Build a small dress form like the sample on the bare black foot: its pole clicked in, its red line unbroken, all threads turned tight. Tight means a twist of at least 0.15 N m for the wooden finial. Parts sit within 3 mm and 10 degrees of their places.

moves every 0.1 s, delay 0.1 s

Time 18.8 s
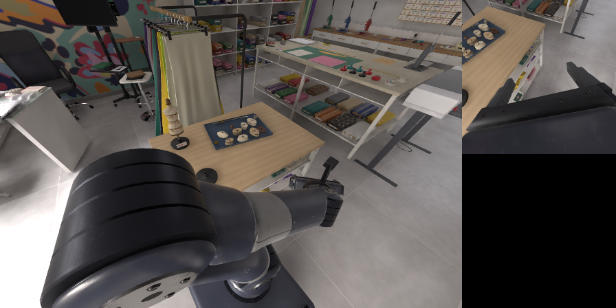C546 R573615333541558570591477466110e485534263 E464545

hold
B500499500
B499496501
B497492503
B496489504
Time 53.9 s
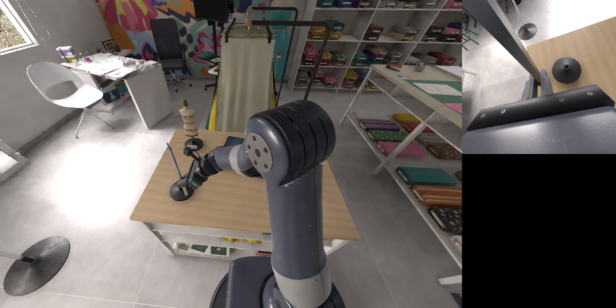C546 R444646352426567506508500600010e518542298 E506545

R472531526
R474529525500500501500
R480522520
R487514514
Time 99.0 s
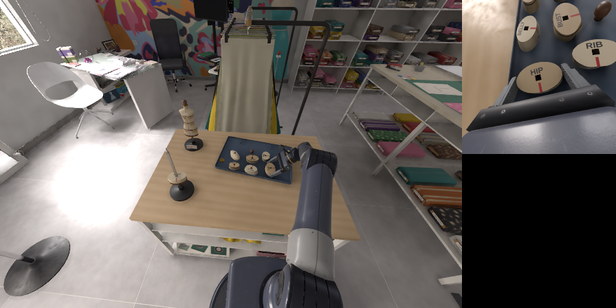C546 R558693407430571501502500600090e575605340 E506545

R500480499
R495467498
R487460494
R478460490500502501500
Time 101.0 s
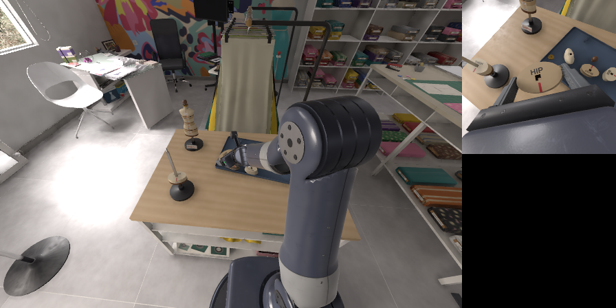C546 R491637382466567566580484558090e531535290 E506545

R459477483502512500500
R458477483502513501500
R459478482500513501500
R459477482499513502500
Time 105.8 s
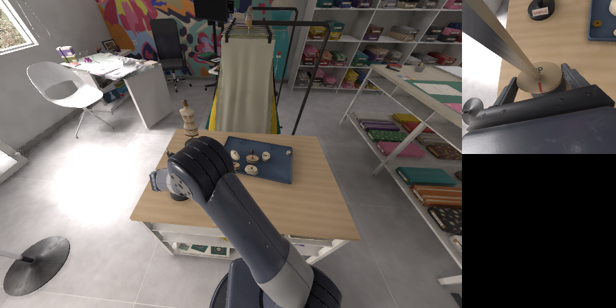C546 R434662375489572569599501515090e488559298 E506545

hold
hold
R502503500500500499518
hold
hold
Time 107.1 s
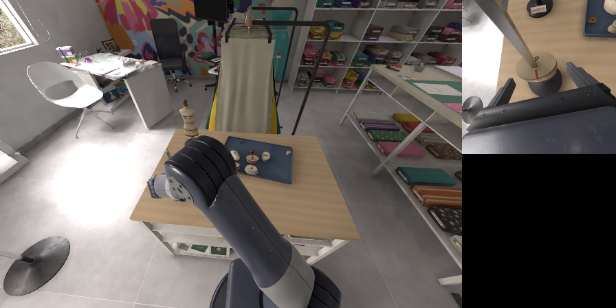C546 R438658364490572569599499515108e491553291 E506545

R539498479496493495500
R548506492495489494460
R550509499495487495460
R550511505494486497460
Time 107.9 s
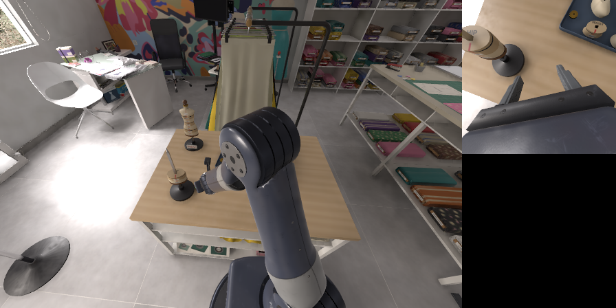C546 R477664364475582552587496548063e515543298 E506545

R545512520496491503500
R544511522497491504500
R542510524498490505500
R541510525499489505500
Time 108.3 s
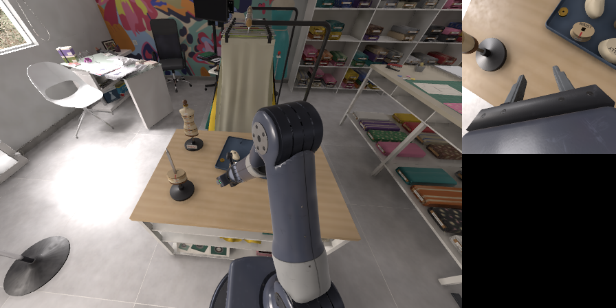C546 R496669374463582543579503561057e529546310 E506545

R540510527501489505500
R538510529502488505500
R536510531503486505500
R535510531505485505500
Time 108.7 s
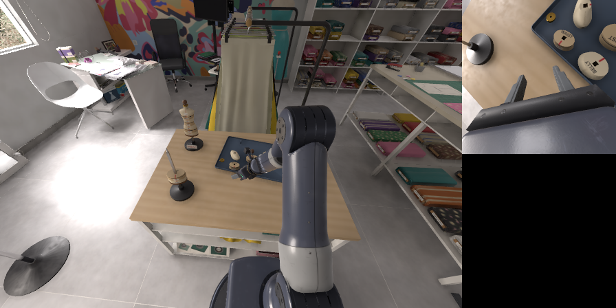C546 R513674387449578536565507576057e543556322 E506545

R533510531506484504500
R530512531506485503500
R528514531506487502500
R523516526506491501500
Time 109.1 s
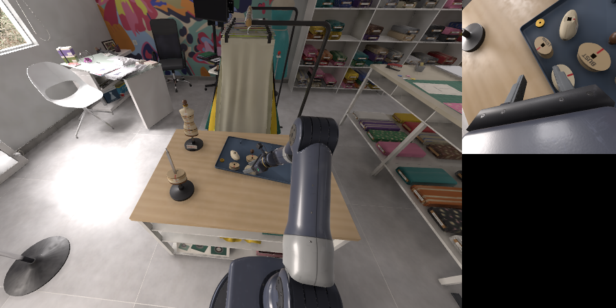C546 R527680401438573530546503589057e555570332 E506545

R515517518
R508513510
R503506504
hold
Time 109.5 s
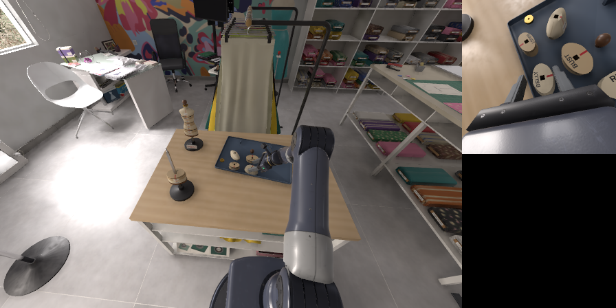C546 R531686407437572530543500590057e558578336 E506545

R500499500
hold
hold
R500500499
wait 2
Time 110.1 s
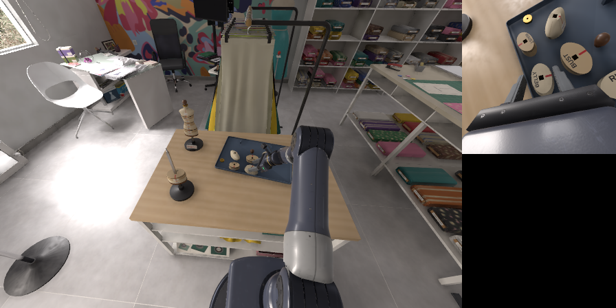C546 R531686407437572530543500590057e558578336 E506545

hold
hold
R499499498
hold
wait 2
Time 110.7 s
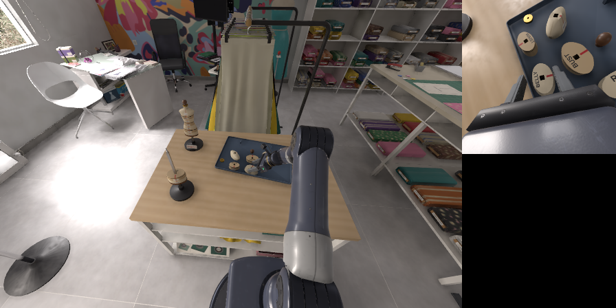C546 R531686407437572530543500590057e558578336 E506545

R499507501
R498514502
R500511504
R502503506
R504500506
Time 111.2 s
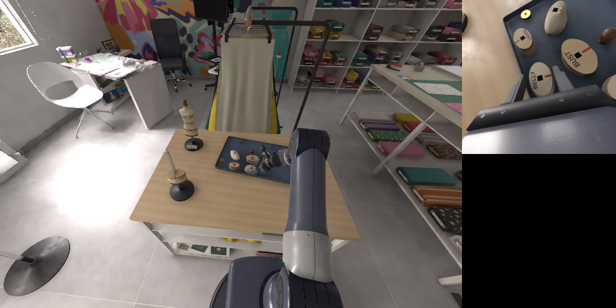C546 R530690408437572530543500590057e558582338 E506545

R504500506
R503499505
R502499502501500500503
R500500499
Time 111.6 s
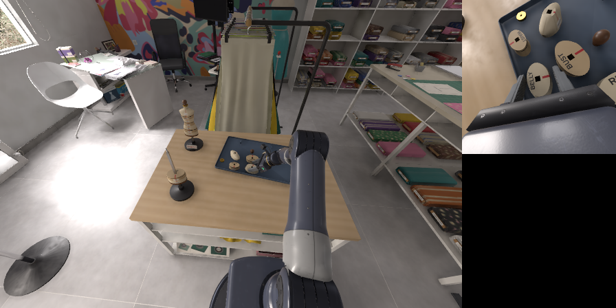C546 R532690411437572530543500590057e558584339 E506545

R499502497
R498504497
R499506497
R500506498
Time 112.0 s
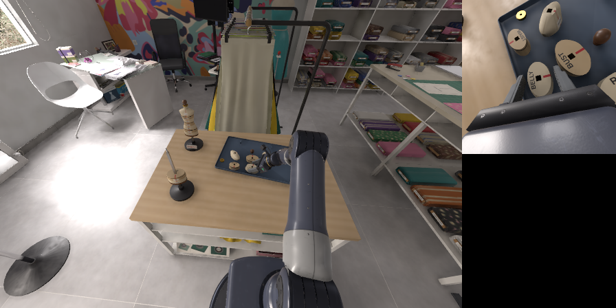C546 R531692410437572530543500590060e558585339 E506545

R500504499
R500501499
hold
hold
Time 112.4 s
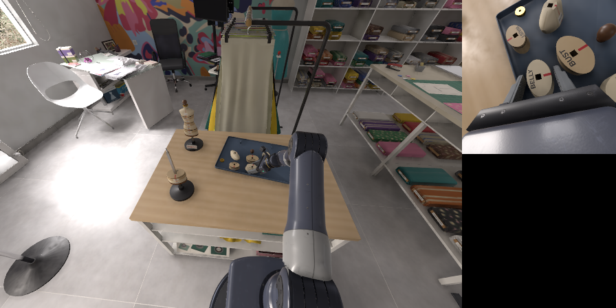C546 R531693410437572530543500590060e558586340 E506545

hold
R500499499500500500460
R500499499500500500460
R500499499500500500460
R501499500500500500490
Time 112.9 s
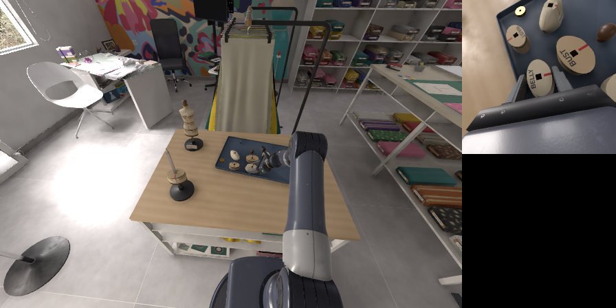C546 R531693410437572530543500590053e558586340 E506545

R501492500500500500490
R500479499500500500490
R500466497
R500458494501502499500
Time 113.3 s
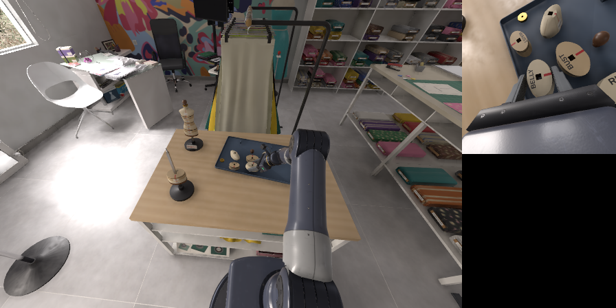C546 R531685410437572530543500590053e558579337 E506545

R501459493502507499500
R501469494501514499500
R502478494500517498500
R502481494500518497500
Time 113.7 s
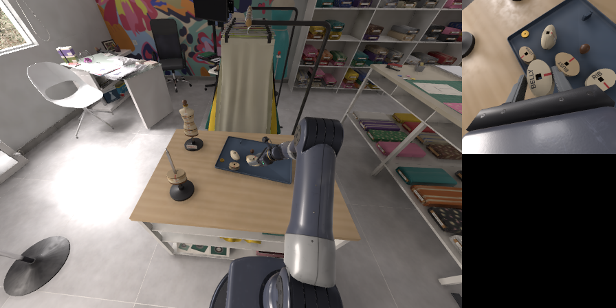C546 R532671407445572542559497581053e555564328 E506545

R502481494501518497500
R502482493501518497500
R503482493501518497500
R503481493501518497500
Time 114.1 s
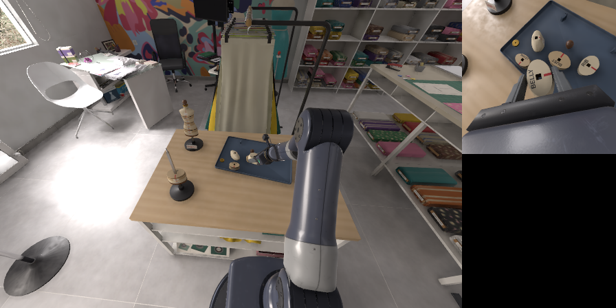C546 R533663405462574556579493561053e549554319 E506545

R503481492502518496500
R503481492502518496500
R503480491502518497500
R504480491502518497500
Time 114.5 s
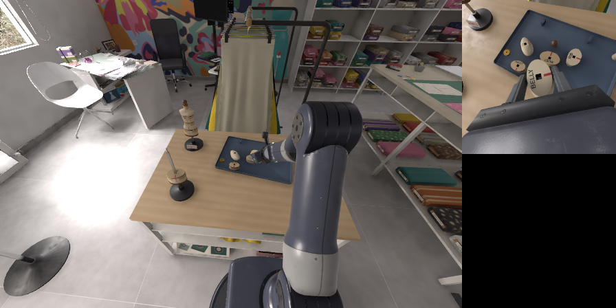C546 R534655401483573566592488537053e543545310 E506545

R504480490503518497500
R503480490503518498500
R503480489503518498500
R504481489503518498500
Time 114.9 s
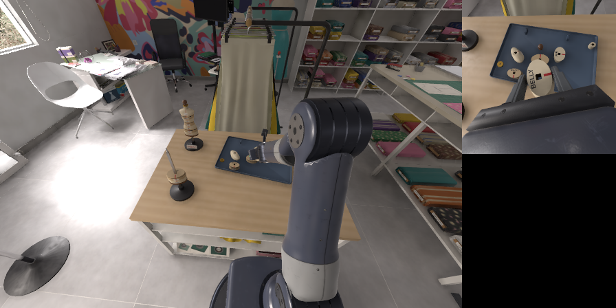C546 R536646397505570571598484510053e538540302 E506545

R504480489503518498500
R503480489504518499500
R503480489504518499500
R503480489503518499500
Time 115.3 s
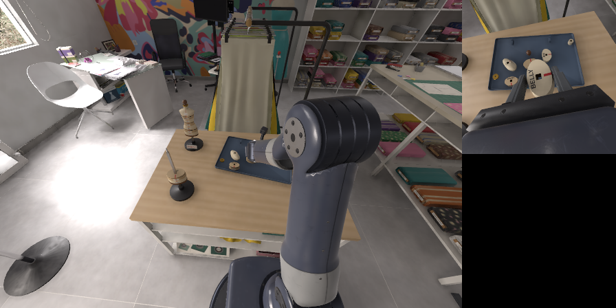C546 R537636392528566570596482478053e534537295 E506545

R503480489503518500500
R503481488503518500500
R504481488503518500500
R503481488503518501500
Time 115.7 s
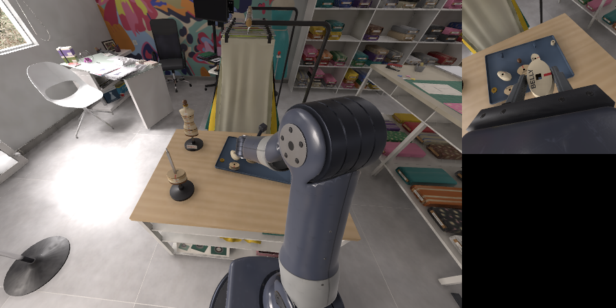C546 R538629387544563564588484455053e532535290 E506545

R503482488503519502500
R503482488503519502500
R502483488503518502500
R502483487502518502500
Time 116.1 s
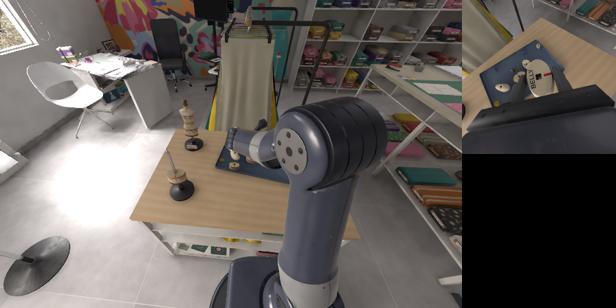C546 R539621382558563552572489432053e530534288 E506545

R502483487502518502500
R502484488502518503500
R502485488501518503500
R502485487500518503500
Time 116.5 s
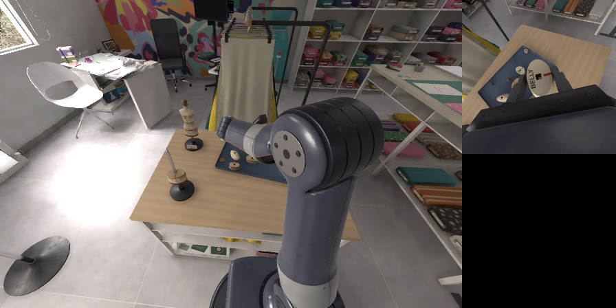C546 R539614376569565533548494413053e529535288 E506545

R502485487500519503500
R501485487500519504500
R501484487500518504500
R500482485500517504500
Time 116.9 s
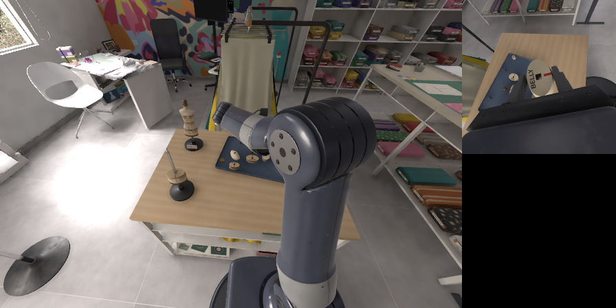C546 R539607370571569514522496403053e528535290 E506545

R500480485501513504500
R500477485502507503500
R500481488503502502500
R501491494
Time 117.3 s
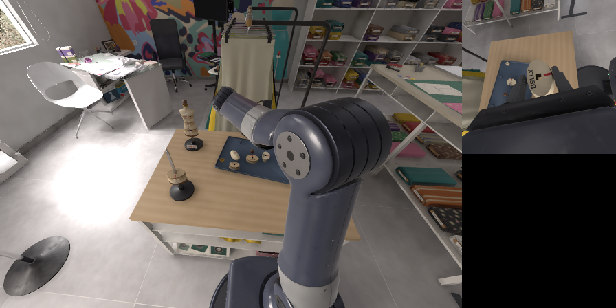C546 R539599365569572509513500401053e530533285 E506545

hold
R501500500
hold
hold
hold
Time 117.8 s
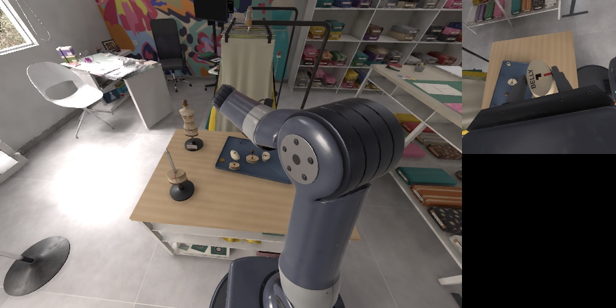C546 R539599365569571509513500401053e531533285 E506545

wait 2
B500502500
B500508500
R501500500 B499517500
B499525501
B499533501
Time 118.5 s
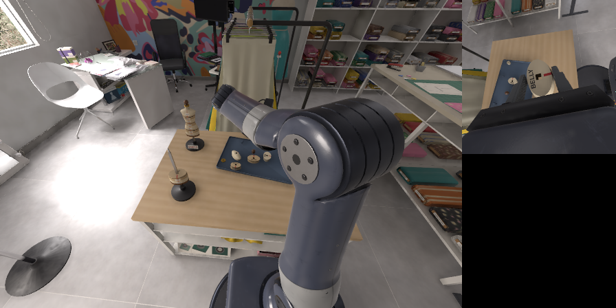C546 R539599365569572509513500401053e530533285 E506545

B499541501
R499499499 B498548501
B498554501
B498558501
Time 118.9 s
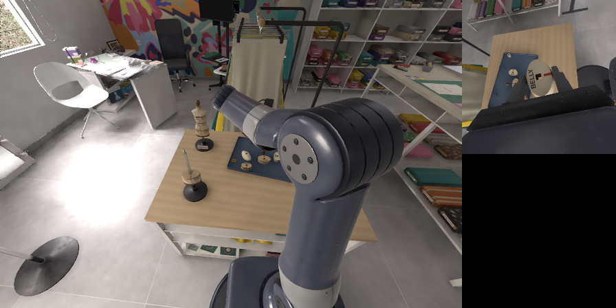C546 R539599365569571509514500401053e527533285 E506545

B497563502
B497566502
B498568501
B498570501
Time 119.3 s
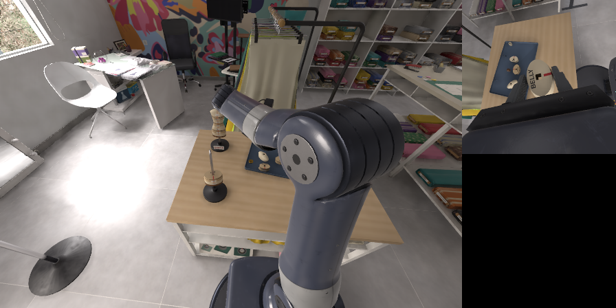C546 R539599365569571509514500401053e530533285 E506545

B497569502
B497568502
B498565502
B498561501
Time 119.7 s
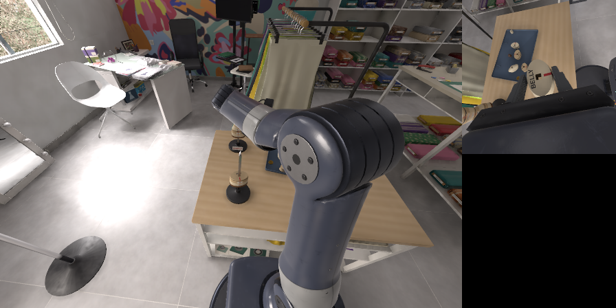C546 R539599365569571509514500401053e527533285 E506545

B498556501
B498551501
B498545501
B498537501
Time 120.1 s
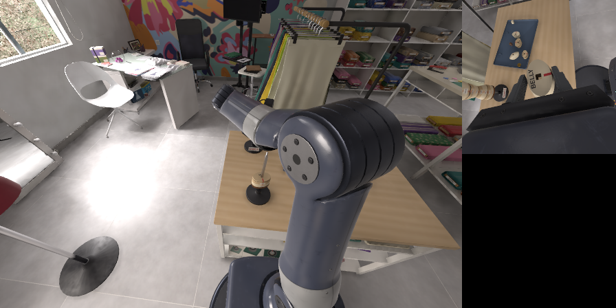C546 R539599365569571509513500401053e531533285 E506545

B499530501
B499522501
B500513500
hold
